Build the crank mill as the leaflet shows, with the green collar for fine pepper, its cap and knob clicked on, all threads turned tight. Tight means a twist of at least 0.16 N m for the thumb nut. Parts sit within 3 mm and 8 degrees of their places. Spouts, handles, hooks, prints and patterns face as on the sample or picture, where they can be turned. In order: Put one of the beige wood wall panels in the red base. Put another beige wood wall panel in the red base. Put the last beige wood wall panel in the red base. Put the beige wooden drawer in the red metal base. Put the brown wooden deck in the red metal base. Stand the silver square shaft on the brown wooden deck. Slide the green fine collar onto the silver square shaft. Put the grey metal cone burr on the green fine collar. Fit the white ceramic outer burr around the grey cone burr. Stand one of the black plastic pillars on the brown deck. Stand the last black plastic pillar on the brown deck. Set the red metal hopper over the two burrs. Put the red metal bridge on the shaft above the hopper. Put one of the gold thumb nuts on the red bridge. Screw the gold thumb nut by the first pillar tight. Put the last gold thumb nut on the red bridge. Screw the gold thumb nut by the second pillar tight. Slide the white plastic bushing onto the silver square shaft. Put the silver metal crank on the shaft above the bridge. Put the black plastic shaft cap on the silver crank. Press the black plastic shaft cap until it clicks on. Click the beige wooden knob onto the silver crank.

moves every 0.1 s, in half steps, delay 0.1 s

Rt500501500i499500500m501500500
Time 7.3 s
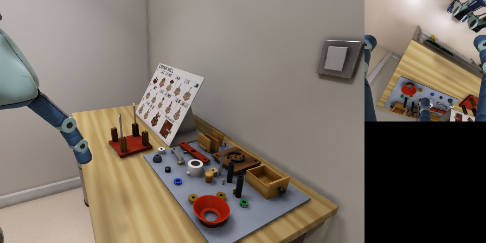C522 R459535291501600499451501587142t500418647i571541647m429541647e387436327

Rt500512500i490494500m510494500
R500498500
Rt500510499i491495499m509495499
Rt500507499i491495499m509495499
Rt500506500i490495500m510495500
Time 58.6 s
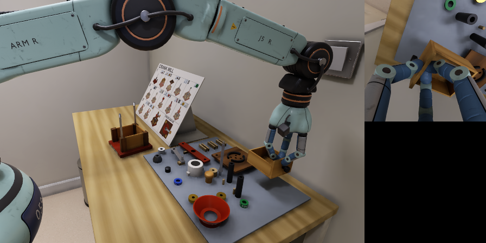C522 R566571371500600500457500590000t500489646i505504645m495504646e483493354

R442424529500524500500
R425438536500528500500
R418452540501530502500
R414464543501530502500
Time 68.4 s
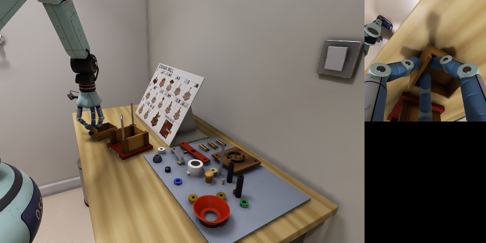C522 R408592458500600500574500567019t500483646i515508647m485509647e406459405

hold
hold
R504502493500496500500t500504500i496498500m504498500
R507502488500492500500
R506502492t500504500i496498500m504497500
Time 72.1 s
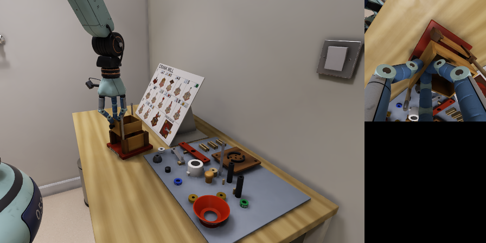C522 R441572429499600499573501569000t500489646i505504645m495504646e421441380

hold
hold
R502502499
R501506498499500498500
R501510498501500498500
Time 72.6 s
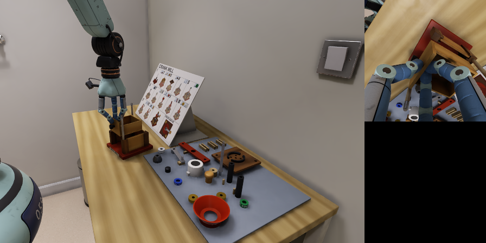C522 R442572429500600499573501569000t500489646i505504645m495504646e421441380

R502510499
R502510499
R500510500
R500510500
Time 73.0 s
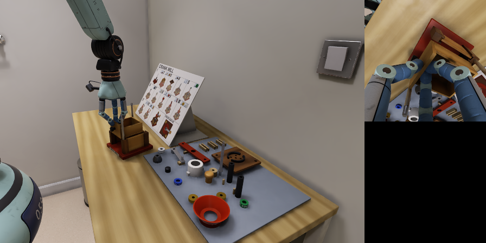C522 R442575429501600500573500569000t500489646i505504645m495504646e421442381

R500508500
R500508500
hold
hold
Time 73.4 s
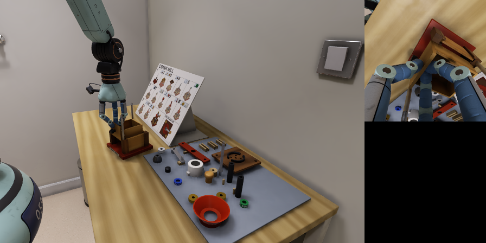C522 R442576429501600500573500569000t500489646i505504645m495504646e422443382

hold
R500510500
R500522500
R502532499
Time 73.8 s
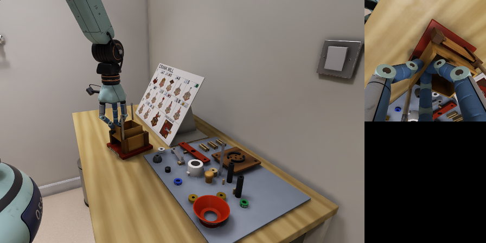C522 R442578429501600500573500569000t500489646i505504645m495504646e422443383

R502538499
R501538502
R501530502
R501522502
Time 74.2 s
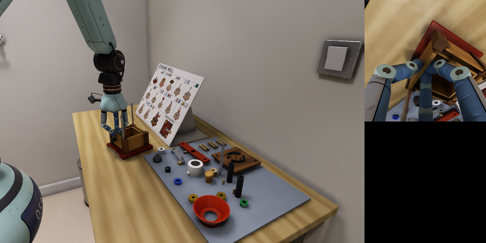C522 R442586429501600499573500569000t500489646i505504645m495504646e424447388

R500514500
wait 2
Rt500519489i478487483m522486482
R500500500t500507497i492495495m508495495
Rt500499500i501500500m499500500
Rt500497500i503501500m498501500
